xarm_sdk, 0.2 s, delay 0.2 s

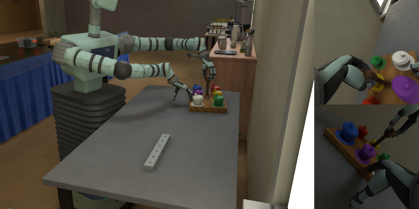R 517 223 43, 3 1 -100, 88 47 3, 81, tips 13 -10 103, 18 89 104, 3 90 105. L 620 329 163, -1 0 -100, -96 28 1, 25, tips 14 -21 104, 20 -57 105, 5 -58 105. Base. Camera 1241 -1112 575, -52 78 -35, 83 56 0
right.set_servo_cartesian([517.2, 223.1, 43.2, 178.3, 0.3, 118.2])
right.set_gripper_position(850)
right.move_thumb(12.7, -10.4, 103.3)
right.move_index(17.8, 89.1, 104.3)
right.move_middle(3.4, 89.8, 105.4)
left.set_servo_cartesian([619.6, 329.4, 162.7, 179.7, 0.0, -106.4])
left.set_gripper_position(259)
left.move_thumb(13.6, -20.7, 104.3)
left.move_index(19.7, -57.4, 105.1)
left.move_middle(5.4, -58.4, 104.6)
base.move(0.0, 0.0, 0.0)

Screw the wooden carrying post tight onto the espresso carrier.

right.set_servo_cartesian([517.9, 221.9, 36.3, 180.0, 0.1, 118.2])
right.move_thumb(12.6, -10.3, 103.3)
right.move_index(17.8, 89.0, 104.3)
right.move_middle(3.8, 89.1, 106.6)
left.set_servo_cartesian([622.7, 329.8, 162.9, 180.0, -0.5, -156.1])
left.set_gripper_position(102)
left.move_thumb(15.1, -47.6, 94.2)
left.move_index(17.9, -44.0, 101.1)
left.move_middle(5.1, -45.0, 99.7)
base.move(0.0, 0.1, 0.0)
